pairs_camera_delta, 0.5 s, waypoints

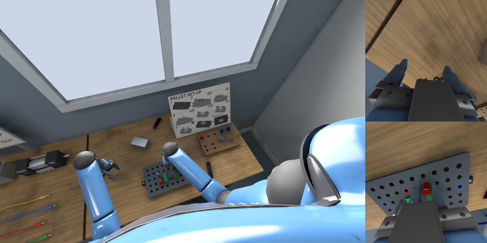R -56 260 856, 0 58 82, 97 -19 13, 29. L -378 281 751, 0 57 82, 57 -68 47, 94. Base. Camera 901, 0 -57 -82

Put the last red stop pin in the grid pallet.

R: position x=+20 y=-47 z=-3 grip=+9 | L: position x=+0 y=+0 z=+0 | base forward=+0 left=+0 turn_left=+0.0
